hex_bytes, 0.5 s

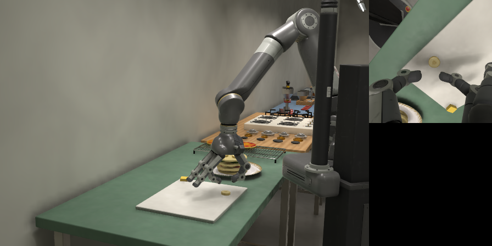R 150 460 1449, -2 100 0, -94 -2 -33, 38, tips 0 -32 158, 30 125 157, 0 29 161, -30 125 157. Base. Camera 510, 0 17 99, 100 -1 0

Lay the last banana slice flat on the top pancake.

8DC87E86C800800800C01800800800800800800800800800800800800800800800
